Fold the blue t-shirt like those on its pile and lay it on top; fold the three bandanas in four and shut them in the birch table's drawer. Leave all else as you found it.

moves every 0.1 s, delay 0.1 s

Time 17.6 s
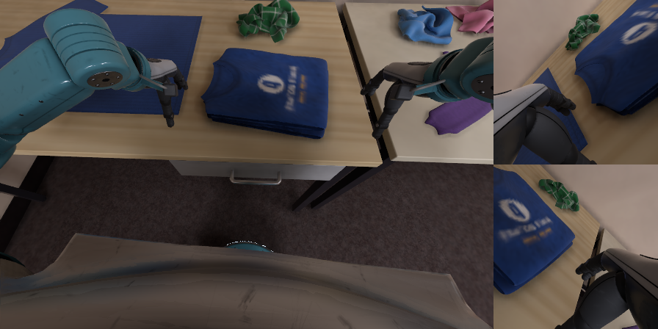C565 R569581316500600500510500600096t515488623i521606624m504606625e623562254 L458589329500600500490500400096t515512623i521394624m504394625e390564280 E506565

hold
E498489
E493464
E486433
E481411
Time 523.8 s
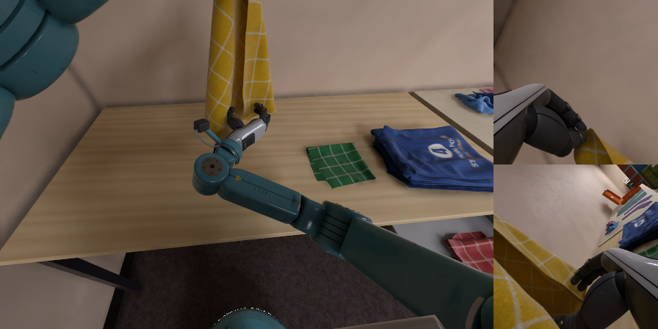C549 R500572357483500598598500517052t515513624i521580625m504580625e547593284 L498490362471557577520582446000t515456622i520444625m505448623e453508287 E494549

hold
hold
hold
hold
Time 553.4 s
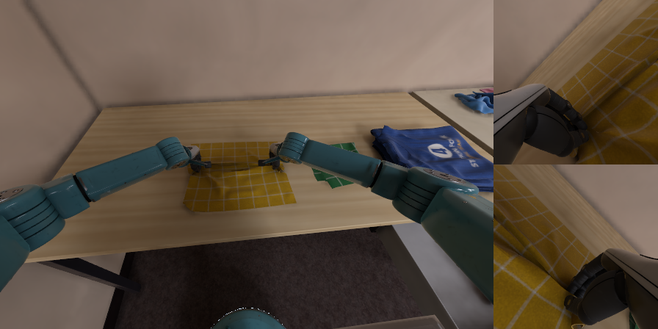C549 R527636362500600501493499600000t516543621i522557624m504558624e586577293 L454636359500600502508502400000t518457622i522443625m504448623e408573279 E494549

Rt502517493i499486495m501494498
Ri498486495
hold
Rt502518492i498485494m500493497
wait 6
Ri499484494
hold
hold
R501498500500500500500t503519492 L500496500
R501491500 L500489500
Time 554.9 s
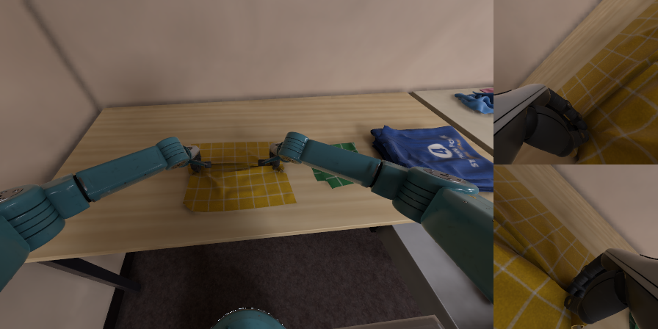C549 R527636362500600501493499600000t515543622i520557625m504556624e587577293 L454636359500600502508502400000t518457622i522443625m504448623e408573279 E494549

R501482500i500484493 L500481500i498517493
R500475500501500500500t503520491i500483493m500493498e505488505 L500475499e494487503
R499471501 L500472500501499500500e493485503
R500472502501499500500 L500472500m500503498
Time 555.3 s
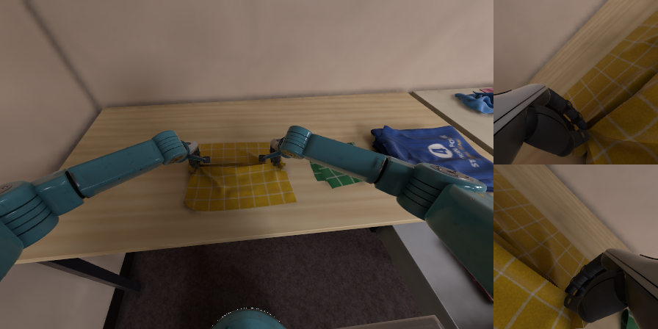C549 R527626362500600502493498600000t515543622i523557625m504555624e589573294 L454626358500600503509503400000t518457622i524444625m504449623e406569280 E494549

R500472502502499500500i497483493 L500473500502499501500t500479490
R500472502502498500500t503520491m501493497 L500472500
R500472502502498500500 L500472500502500500500
R500472503503499500500t504521491 L500472500502499500500m501503499
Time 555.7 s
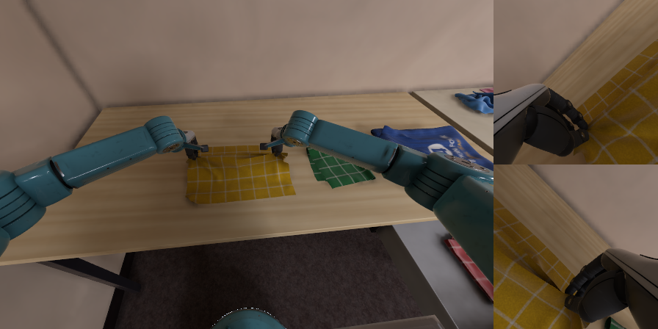C549 R527614363500600505491495599000t514543622i520557625m505554624e591569295 L454614358499600506509506401000t518457622i524443625m504450622e403564280 E494549

R499473505503499501500i500482492 L500473502503499500500
R499474508504499501500 L499474505504500500500
R499474509505500500500t504521490i500481492 L499474508505500501500e498487503
R499474510505500500500e500488504 L499475509505500501500
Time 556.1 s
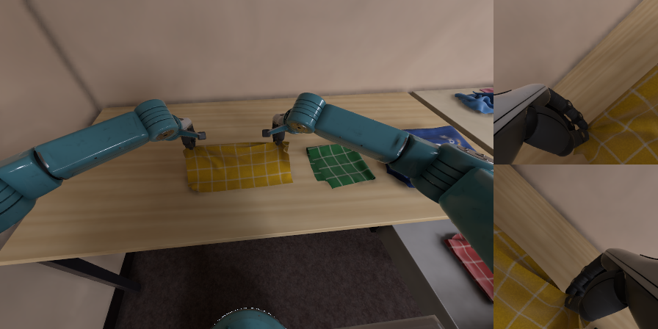C549 R526605366499599510490490599000t514543622i520557625m505555624e591565297 L454604360499599511510511401000t518457622i524443625m505450623e402560281 E494549

R499474511506500501500e500488504 L499475509505500501500
R499476511506500501500m500493497e500490504 L499475509505500500500
R499477512506500501500 L499476510506500500500
R499478515506500500500 L498478512506500501500
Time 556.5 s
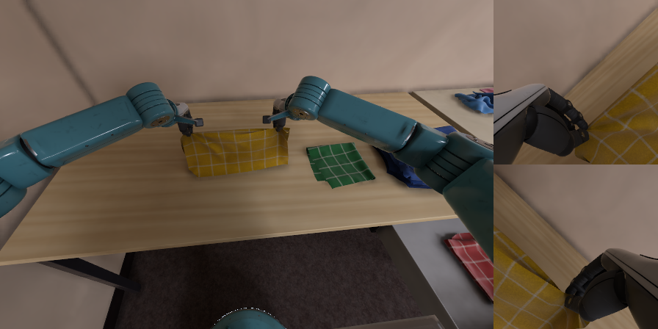C549 R526592371498598519490481598000t514543622i520557626m505555625e591560298 L454592365498598519510519402000t518456622i524443625m505450623e402556282 E494549

R498482518506500500500 L498482517506500501500
R497486522507500501500 L498486521507500501500
R498488524507500501500 L497488523507500501500
R498488523507500501500 L497488522507500501500
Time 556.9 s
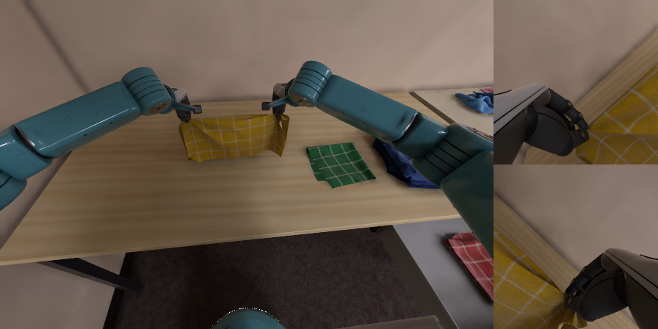C549 R525586379497596527490473596000t514543622i520557626m505555625e587558300 L453586372497596527510527404000t518456622i524443625m505450623e405554284 E494549

R498490519506500500500 L498490518506500500500
R499493513504500500500 L499493513504500500500
R500496507 L499497507
L500499503501500500500
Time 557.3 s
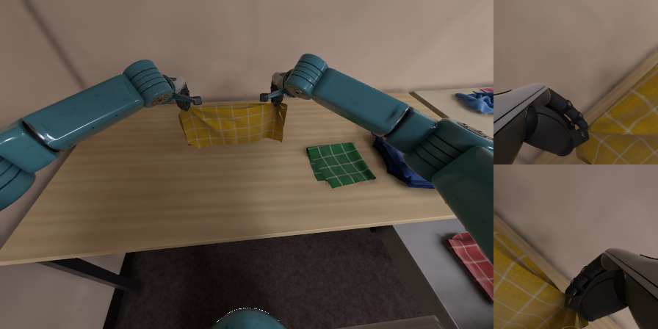C549 R524583386497594533490466594000t514543622i520557626m505555625e585557301 L452582379497594533510534406000t518456622i524443625m505450623e407553285 E494549

L500500500
hold
hold
R500500500
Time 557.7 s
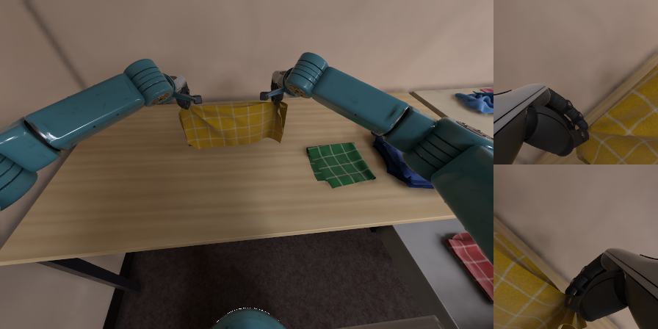C549 R524582387497594534490466594000t514543622i520557626m505555625e585557301 L452582379497594534510534407000t518456622i524443625m505450623e407553285 E494549

hold
hold
hold
hold
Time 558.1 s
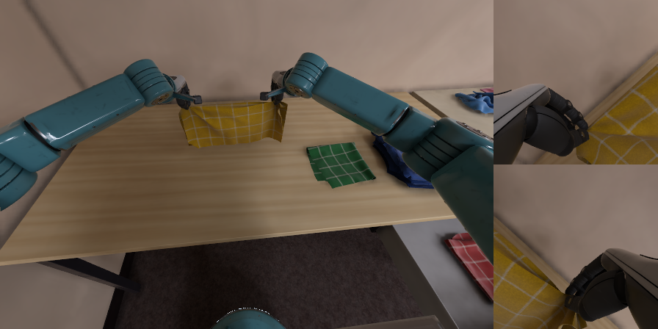C549 R524582387497594534490466594000t514543622i520557626m505555625e585557301 L452582379497594534510534407000t518456622i524443625m505450623e407553285 E494549

hold
hold
hold
hold
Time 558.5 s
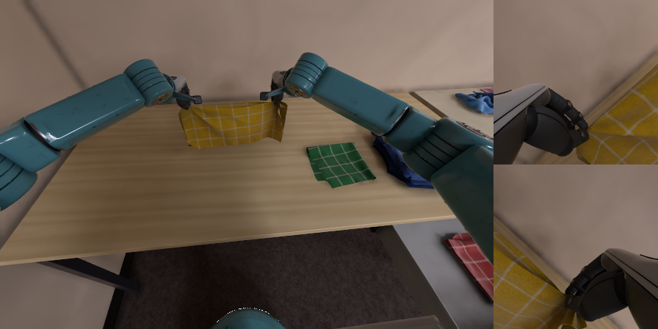C549 R524582387497594534490466594000t514543622i520557626m505555625e585557301 L452582379497594534510534407000t518456622i524443625m505450623e407553285 E494549

hold
R500504502501500500500 L500504502501500500500
R500509504502500500500 L499509504
R500516506502500500500 L498515506502500500500e502505500
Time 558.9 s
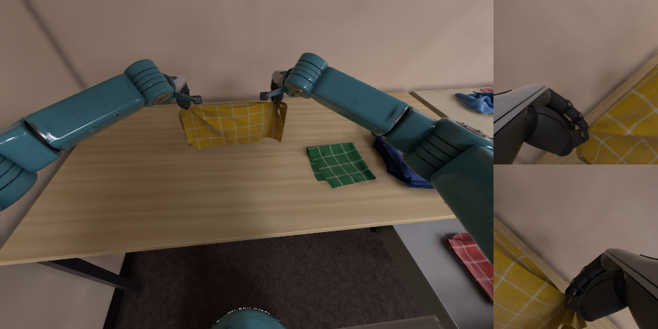C549 R524584387497594535490465593000t514543622i520557626m505555625e584558301 L452584380497594535510535407000t518456622i524443625m505450623e407554285 E494549

R500519507502500500500 L498519507503500501500
R501521502503500501500 L499521502503500501500
R502520495504500501500 L500520495503500500500
R502518489503500500500e510511493 L501517489503500500500
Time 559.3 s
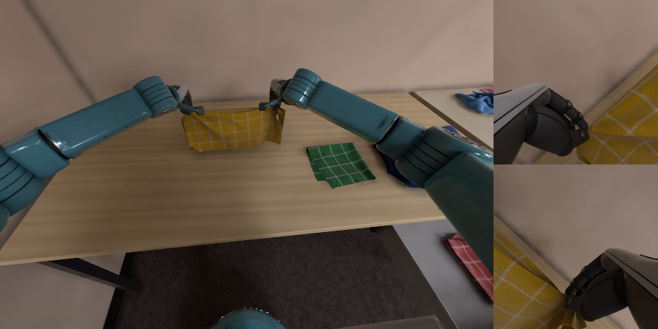C549 R524591389496592538491462592000t514543622i520557626m505555625e585564300 L452591381496592538509538408000t519456622i524443625m505450623e407559284 E494549

R501515485503500500500e511509493 L501515485503500500500
R502512482 L501512482502500500500
R503510480501500500500 L501509480502500500500
R503507479501500500500 L502508479
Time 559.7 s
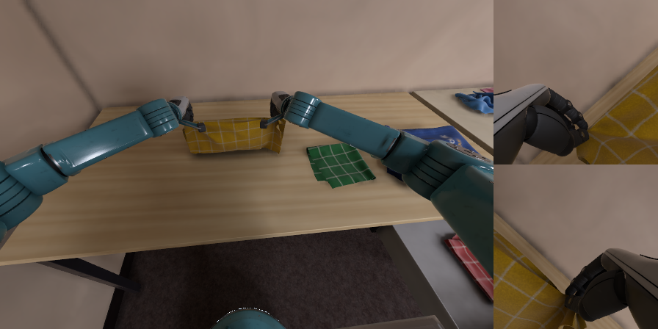C549 R525597382496591541491458590000t514543622i520557626m505555625e590567296 L452597375496591542509542410000t519456622i524443625m505450623e403563280 E494549

R502507478502500500500 L502508478501500501500e490504491
R502508479 L502508478501500501500
R503509479501500500500 L502508479501500500500
R502512481 L502512481
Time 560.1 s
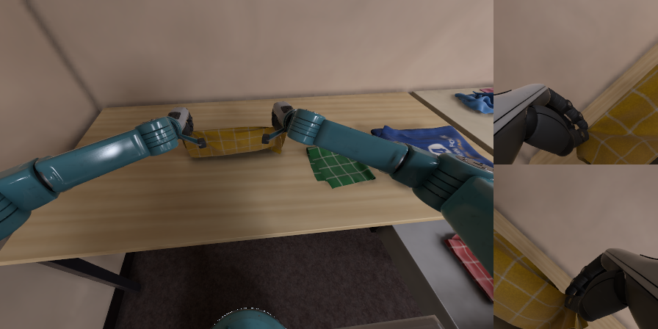C549 R526601372496590544491456589000t514543622i520557626m505555625e595571292 L453601365496590544509544411000t519456622i524443625m505450623e399566277 E494549

R502514483 L501514483
R502515484500500500500 L502516483500500500500
R502516483 L501515484501500500500
R502516483501500500500 L501515484
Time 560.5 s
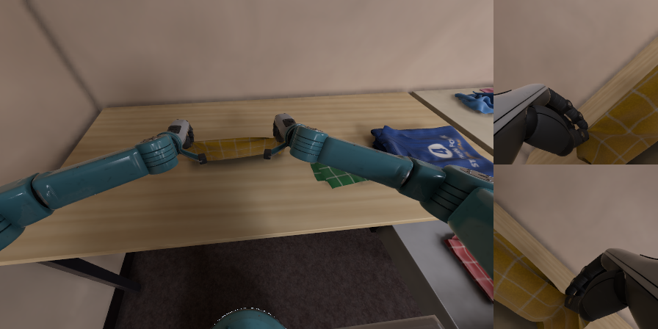C549 R527606366495590544491456589000t514543622i520557626m505555625e597575288 L454606358496590544509544411000t519456622i524443625m505450623e397570273 E494549

R502515484e506506492 L502516484
R501515484e506505493 L502516483
R501516483 L501516483
R502516483500500500500 L501516483501500501500e497507493
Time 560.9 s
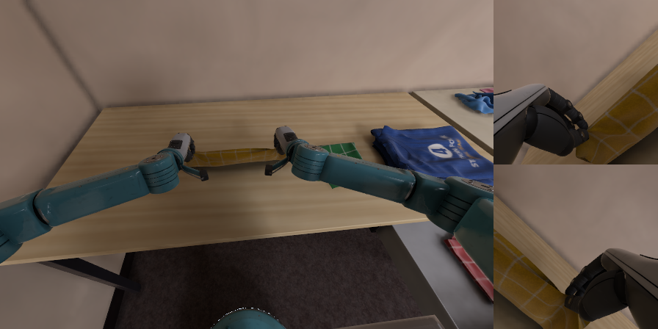C549 R527613359495589545491455589000t514543622i520557626m505555625e600578285 L455612352496589545509545411000t519456622i524443625m505450623e396574269 E494549

R502516483 L502515484e498506494
R502516483501500500500 L502515484
R502516483 L501515483
R502515484 L501516483
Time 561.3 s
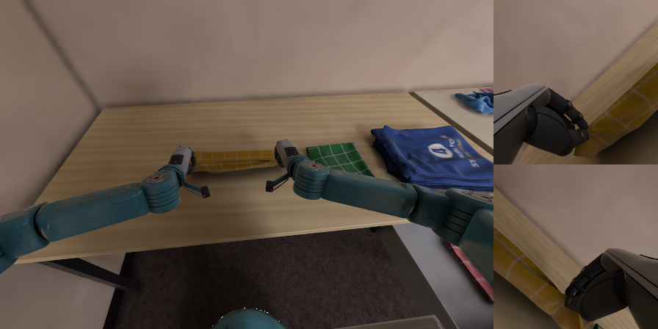C549 R528619352495589546491454588000t514543622i520557626m505555625e602582281 L455619345495589546509546412000t519456622i524443625m505450623e395578266 E494549

R502515484 L502516483501500500500
R502516484 L502516483
R502516483501500500500 L501515484
R502515483 L501515484
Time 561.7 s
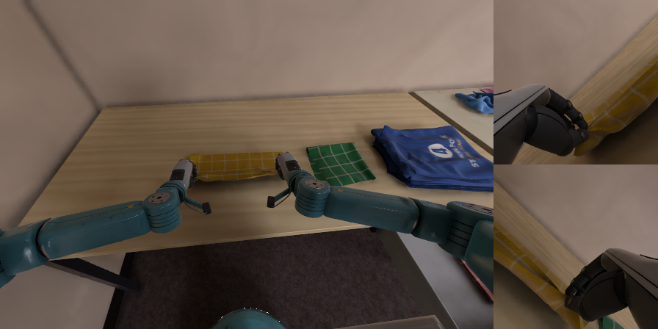C549 R529626345495589546491454588000t515543622i520557626m505555625e603585276 L456625338495588547509547412000t519456622i524443625m505450623e394582262 E494549

R501515483e503505492 L502516483e500506493
R501512482e503503493 L502513481e499505493
R502510480e504504492 L502509480e499506492
R503508479 L502508479e498507491
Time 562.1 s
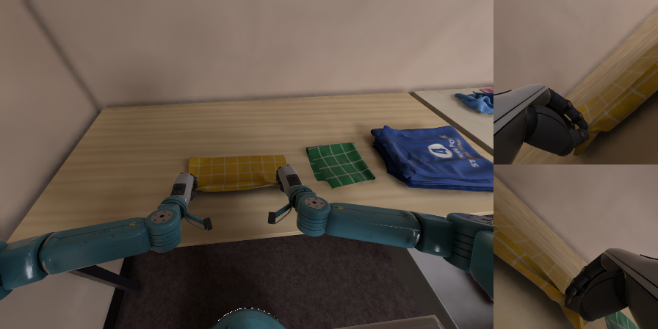C549 R529631338495588547491453588000t515543622i520557626m505555625e604587273 L457631330495588547509547412000t519456622i524443625m505450623e394585259 E494549

R503507479 L502507480e498506492
R502505483 L501505483e499504493
R501504488 L501504487e499503495
R500503494
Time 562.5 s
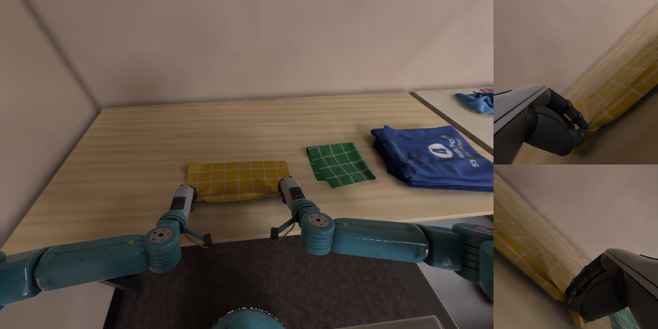C549 R530634329495588547491453588000t515543622i520557626m505555625e606588270 L458634322495588547509547412000t519456622i524443625m505450623e393586256 E494549

R500501498 L500501498
hold
hold
R500499499499500500500 L500499500499500500500
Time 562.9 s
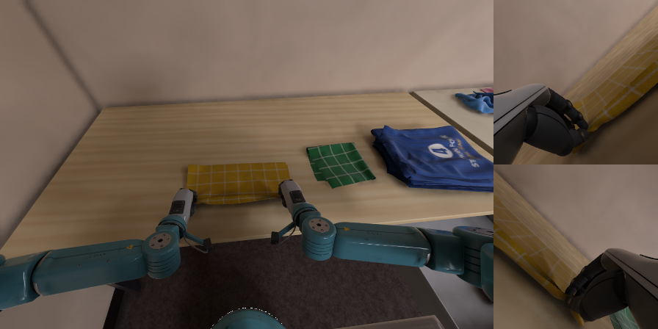C549 R530634329495588547491453588000t515543623i520557626m505555625e606589269 L458634321495588547509547412000t519456622i524443625m505450623e393586256 E494549

R500497499498500500500t503515494i500486495m500495498 L500497499498500500500t499486494i496513495m500501499
R501495499497500500500t501498499i501498498m500504499 L500495499497499499500t497503500i497501499m500492502
R501494499496500499500t500493502i501501500m500504501 L500494499497499499500t497508502i498499500
R501493500497500499500t500486502i500508500m500510501 L500493500497500500500t498515502i499493500m499487502
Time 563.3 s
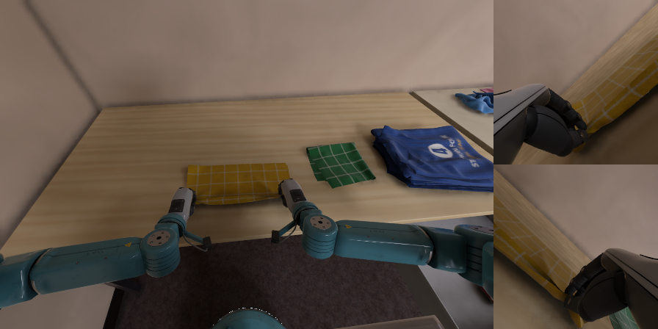C549 R531632328496590543491457590001t515541623i521556625m504557624e606587270 L458632321496590543510543410000t516458623i521443625m505444624e393586256 E494549

R500492500497500500500t500489502i500506501m500505501 L501492499497501500500t499510502i500496500m499494501
R500491500497500500500t500490500i500508500m500507500 L501491499497500500500t499510501i500493501m500493501
R500491499497500500500t500498500i500501500m500501500 L500491499496500500500t500503500i500498500m500499500
R500491499497500499500t500495500i500506500m500506500 L500492500496500500500t500507500i500493500m500494500
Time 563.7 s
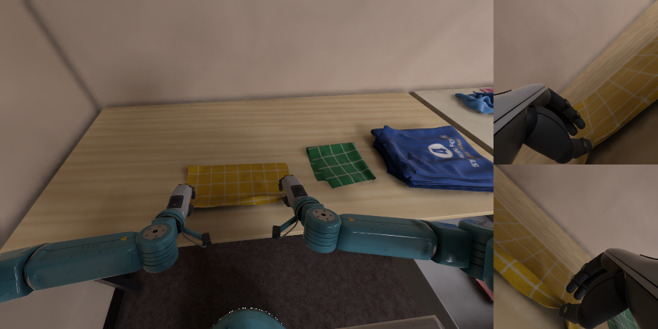C549 R531629328496592539491460591021t515529624i521564625m504565625e607586271 L458629320496592539509539408020t515471625i521436626m504436625e392584257 E494549

R500492499496500499500t500498500i500502500m500502500 L500492500497500500500t500501500i500499500m500499500
R500491500496500500500t500493500i500507500m500507500 L500491500497500499500t500506500i500494500m500494500
R500492500497500500500i500505500 L500491500497500499500t500505500i500494500m500494500
R500495500 L500495499t500505500
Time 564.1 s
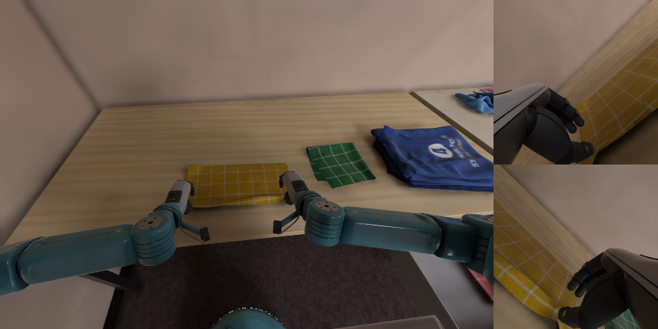C549 R531625327496594535490465593032t515523624i521570626m504571625e607584273 L458625320497594535509535407030t515476624i521431625m504430625e391582259 E494549

Li500497500
L500500500
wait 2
R498497502499497500500t500499500i500501500m500501500 L501497501499503500500t500501500
R497494504498493499500t500498500i500502500m500502500 L502493502498507501500t500502500i500499500m500499500
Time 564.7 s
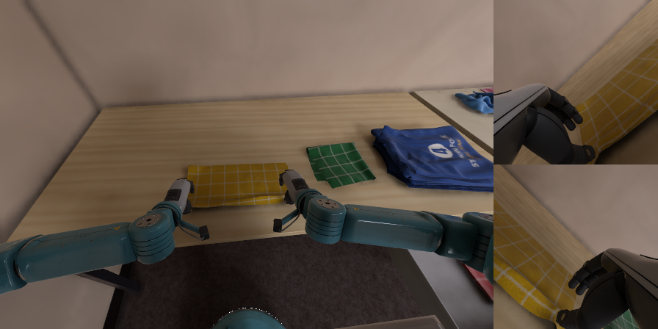C549 R531625327496594534490466593035t515522624i521572626m504572625e608583273 L458625320497594534509534406036t515478624i521428625m504427625e391581259 E494549

R496489507496489499500 L503489502496511501500e490482503
R494487509495486499500t500498500 L504487502495515500500t500502500i500498500m500498500e488478503
R493485510495484499500m500501500 L505486503495516500500m500499500e487477502
R493485510495483498500t500498500i500501500m500501500 L505486503494516500500t500502500i500498500m500498500
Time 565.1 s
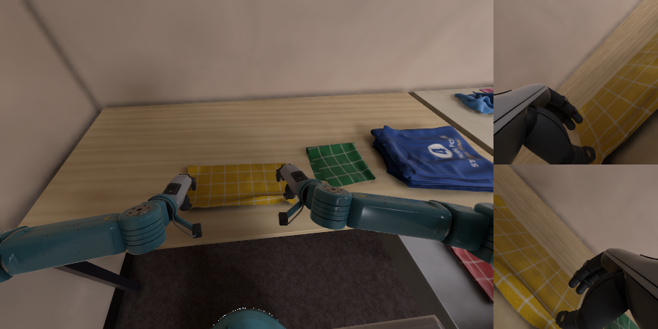C549 R528621330493596528473471592039t515520624i521574626m504574625e610576277 L460620321501596529492529405039t515480624i521426625m504426625e387574260 E494549

R493484510495483498500m500501500 L505485503494517501500m500499500
R493486509495484499500 L505485502495517501500
R491489507496484499500 L508488500496516500500
R488493505497483498500 L511493498497516501500
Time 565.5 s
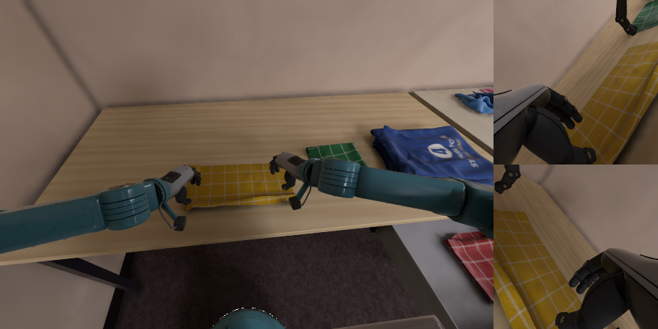C549 R525614334489598518449479583041t515518624i522575626m504575625e612568281 L463614321507598520467521408042t515482624i521425625m504425625e383566261 E494549

R486496504497483498500e495486513 L513496496497517502500
R486497503497483498500e493486514 L513497495497517502500
R486497503498484497500e492488513 L513497495497517501500
R485497503498484497500e489489514 L514497494497517501500
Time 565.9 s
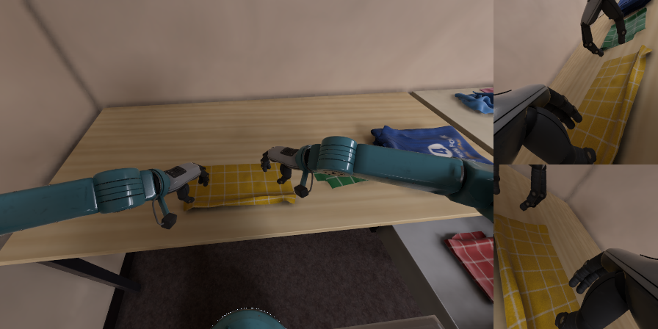C549 R520613335489599512431484571041t515518624i522575626m504575625e609563286 L467613319508599515447517417042t515482624i521425625m504425625e384561264 E494549

R485498503498483498500 L514498494497516502500
R486498503497483498500 L514498495497516502500
R486497503497483498500 L514497495497517502500
R484497502498483497500 L514497495497517502500
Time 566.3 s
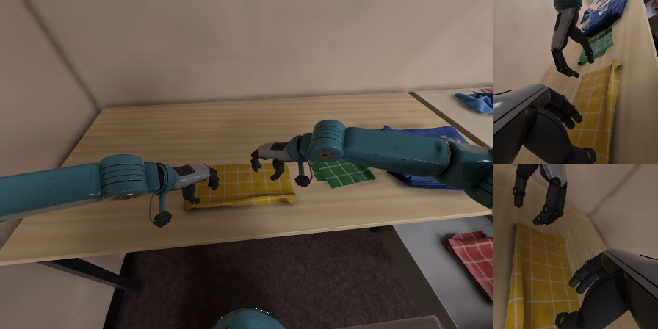C549 R513612336491599506416489553041t515518624i522575626m504575625e603559292 L473612317508599509428512431042t515482624i521425625m504425625e386556268 E494549

R483499501499484497500 L515499493498517502500e510487514
R482501500499484497500 L517501491498517502500
R481501499499484497500 L518501490499517502500
R480501499499484497500 L518501490499517502500
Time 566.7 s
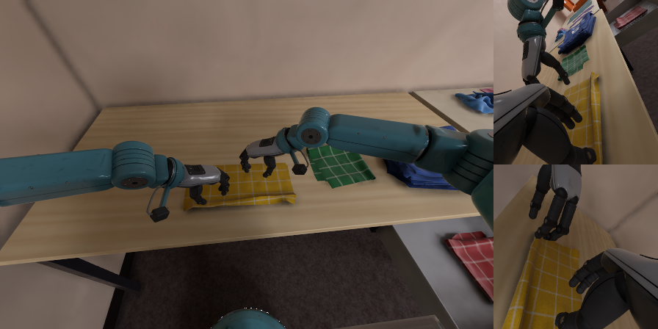C549 R506612336494600503405493531041t515518624i522575626m504575625e595558297 L480611313506600504413507451042t515482624i521425625m504425625e390552274 E494549

R480501499500484497500 L518501489499517502500
R480501499500484497500 L519501489499517502500
R480501499500485497500 L519501489499517502500
R480501499500485497500 L518501489499516502500
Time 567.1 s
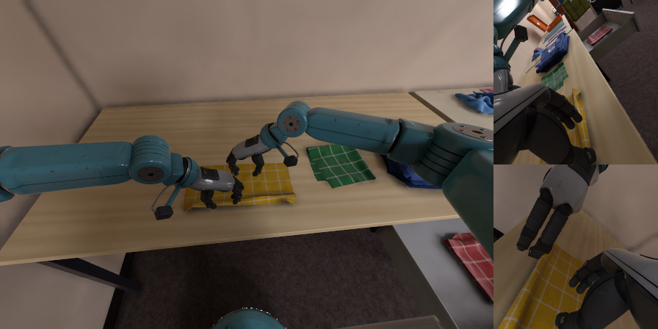C549 R498612336498600501400498508041t515518624i522575626m504575625e584558302 L488612309504600502404504474042t515482624i521425625m504425625e397551280 E494549

R483501499499487498500 L515501491499513501500
R488501499499491499500 L511501494500510501500
R494501499500496499500
L502500499
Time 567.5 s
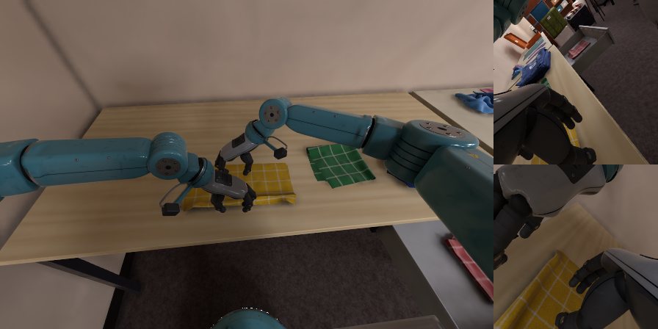C549 R492613335500600500400500492041t515518624i522575626m504575625e576559303 L493612305502600500400502492042t515482624i521425625m504425625e402552283 E494549

hold
R500500500500500500500
hold
hold
B504499500
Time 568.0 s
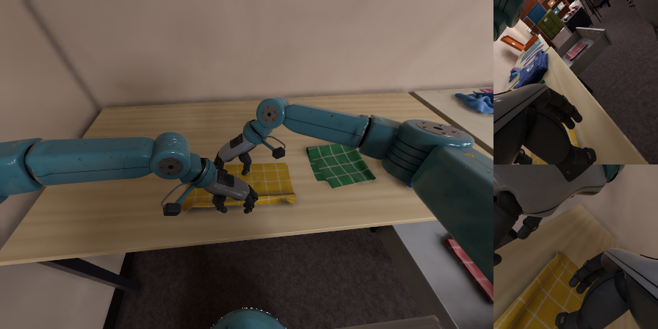C549 R492613335501600500400501492041t515518624i522575626m504575625e576559304 L494612305502600500400502491042t515482624i521425625m504425625e402552283 E494549

B516497500
B532494500
B544492500
B547491500
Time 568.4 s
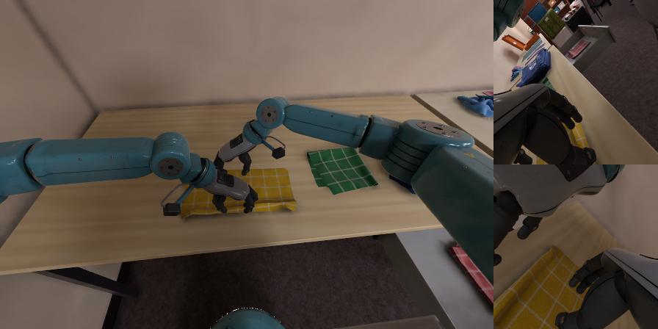C549 R491613335501600500400501492041t515518624i522575626m504575625e576559304 L494612305502600501400502491042t515482624i521425625m504425625e402552283 E494549

B542492501
B529494501
B512498500
hold
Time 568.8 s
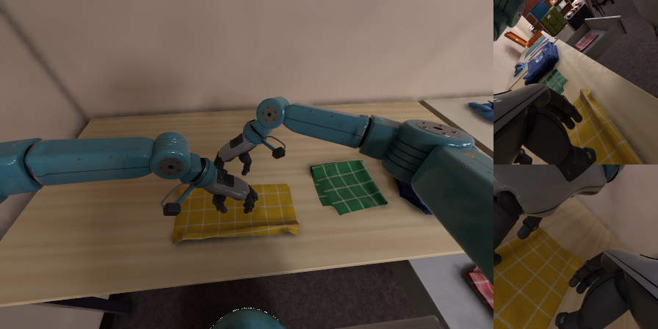C549 R492613335501600500400501492041t515518624i522575626m504575625e576559303 L493612305502600500400502491042t515482624i521425625m504425625e402551282 E494549

hold
hold
hold
hold
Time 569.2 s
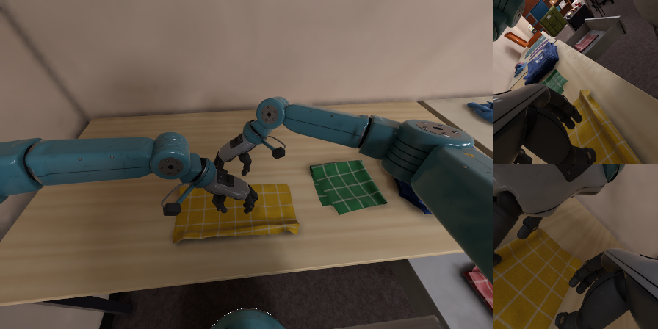C549 R491613335501600500400501492041t515518624i522575626m504575625e576559303 L494612305502600500400502491042t515482624i521425625m504425625e402552283 E494549

hold
hold
hold
R499505500 L499505500
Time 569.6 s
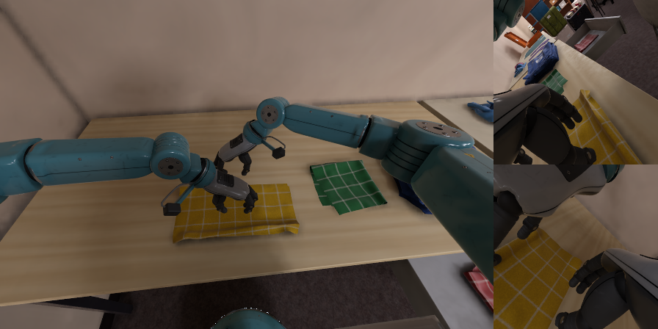C549 R491613335501600500400501492041t515518624i522575626m504575625e576559303 L494612305502600500400502491042t515482624i521425625m504425625e402552283 E494549

R498510499 L498510499
R497516498 L497516499
R496520497 L496520500
R496522497 L496523500
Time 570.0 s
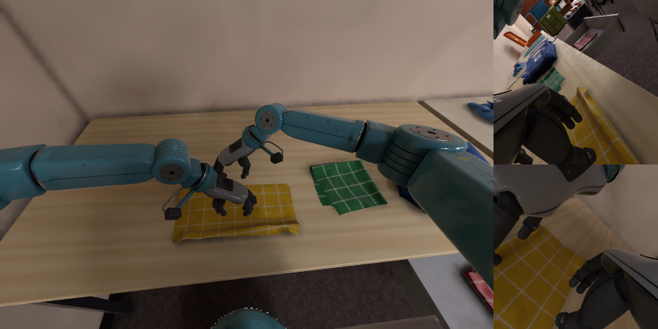C549 R490620334501600500400501492041t515518624i522575626m504575625e574562303 L492620305502600500400502491042t515482624i521425625m504425625e401555282 E494549

R496523498 L496523500500501500500
R496522498 L496523499
R496523498 L496523499
R497523498 L497523500
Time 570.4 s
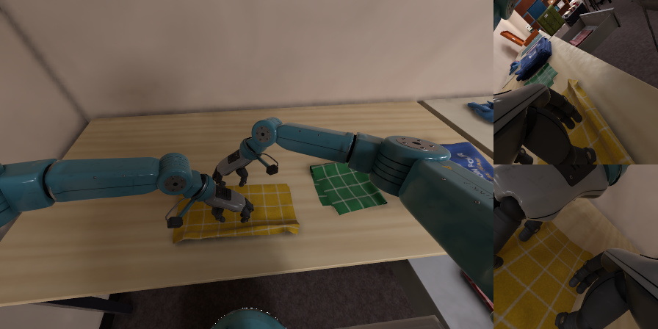C549 R489628333501600500400501492041t515518624i522575626m504575625e572567302 L491628305502600500400502492042t515482624i521425625m504425625e402560281 E494549

R498522499 L498522500
R499518500 L500518500e504506500
R500513500 L500513499
R500507500 L500507500
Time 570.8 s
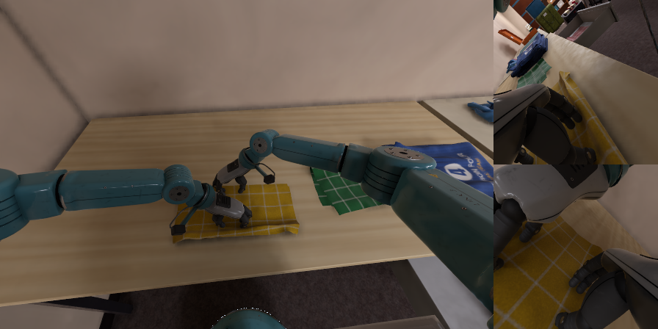C549 R488636333501600500400501492041t515518624i522574626m504574625e569571300 L490636305502600500400502492042t515482624i521425625m504425625e403564280 E494549

R501504500
Ri500501500 Lt501499500
Rt501501500m500501501
Ri499502500m500502501
Rt501503500i500499500m500500501 Lt501498500i500502500m500501500
Rt501508499i500495499m500498500 Lt501492499i500505499m500503499
Rt501512498i500492499m500497499 Lt501486498i500509499m500505499
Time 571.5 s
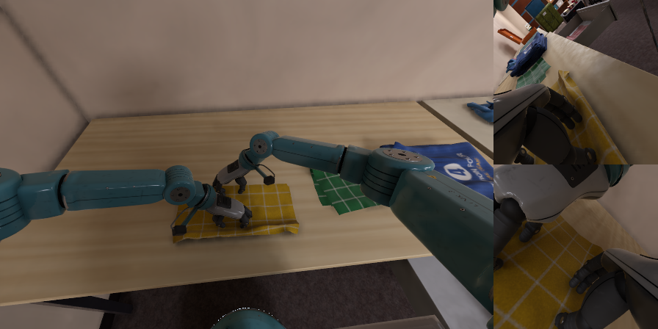C549 R488636334500600500400500492040t515519624i521574625m504574625e569572300 L490636305501600501400502492042t515482624i521426625m504425625e403564281 E494549

Rt501512498i500492499m500496499 Lt501484497i500509498m500505499
Rt501515497i499490498m500494499 Lt502480495i499512497m500507498
Lt502487497i499509498m500506499
Rt500505499i500495499m500496500 Lt501496500i500504500m500503500
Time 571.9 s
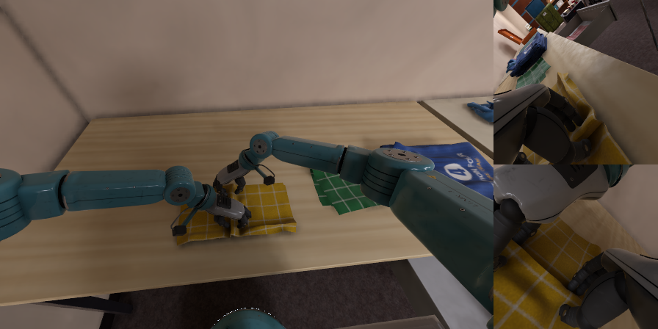C549 R488636333500600500400500492015t516535621i521563623m504568623e569572300 L490636305502600501400502492011t516462620i520438623m504434623e403564280 E494549

Rt500499501i500499501m500498501 Lt500503502i500500501m500501501
Rt499496502i500500501 Lt499505502
Rt499496502i500501501 Lt499506502i500498501m500499501
Rt500498501i500500501m500499501 Lt499509503i501496502m500499502
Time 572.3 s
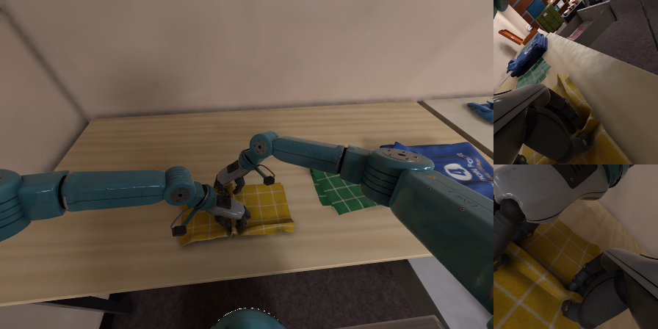C549 R488636334500600500400500492015t516534623i521562624m504566624e569572300 L490636305502600501400502492012t516464622i520439623m504435624e403564280 E494549

Lt499509503i501495502
Rt500501500i500499500m500498501 Lt499505502i501497501m500500501
Rt500505499i500496499m500497500 Lt500500501i500499500
Rt500506499i500495499m500496500 Lt501493498i500504499m500502499
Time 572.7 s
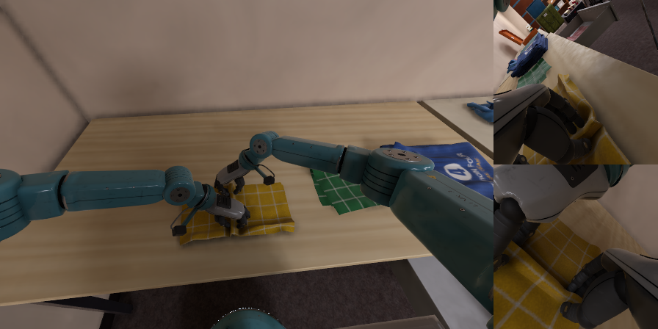C549 R488636334500600500400500492014t516534623i521561625m504564624e569572300 L491636305502600501400502492018t515468624i521435625m504435625e403564281 E494549

Ri500496499 Lt501489497i499507498m500504499
Rt500505499i500496499m500498500 Lt501488496i499508498
Rt501508497i500494498m500497499 Lt501486495i499510497m500505498
Rt500507498i500495499
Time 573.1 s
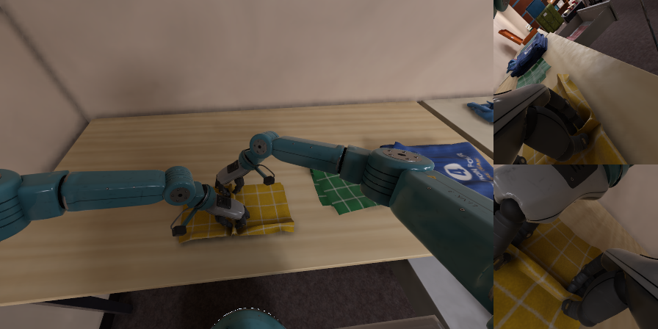C549 R488636333500600500400500492007t516538623i521558624m504561624e569572300 L490636305502600501400502492005t516459621i521441623m504438624e403564280 E494549

Rt501512495i500492497m500496499 Lt502486494i500511496m500505498
Rt501513495i500491497m500496499 Lt502485494i500512496m500505499
Rt502517493i499488496m500495499 Lt502484493
Rt502517493 Li499513496m501505499
Rt502519492i499487495m500495499 Lt503483492i499513495m501505498
